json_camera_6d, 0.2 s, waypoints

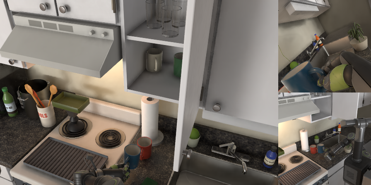R -62 337 1192, 44 -20 88, 89 24 -39, 0, tips 17 41 113, 26 57 111, 4 57 114, -12 53 111, -28 73 99. Camera 1069, -1 -84 -55
{"arm": {"position": [-0.062, 0.337, 1.192], "rotation": [0.133, -0.949, -0.287, 0.889, 0.242, -0.388], "gripper": 0.000, "thumb": [0.017, 0.041, 0.113], "index": [0.026, 0.057, 0.111], "middle": [0.004, 0.057, 0.114], "ring": [-0.012, 0.053, 0.111], "little": [-0.028, 0.073, 0.099]}}

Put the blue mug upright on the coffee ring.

{"arm": {"position": [-0.065, 0.372, 1.215], "rotation": [0.137, -0.947, -0.291, 0.885, 0.249, -0.394], "gripper": 0.000, "thumb": [0.024, 0.080, 0.088], "index": [0.021, 0.036, 0.101], "middle": [0.005, 0.047, 0.108], "ring": [-0.012, 0.047, 0.109], "little": [-0.028, 0.072, 0.099]}}
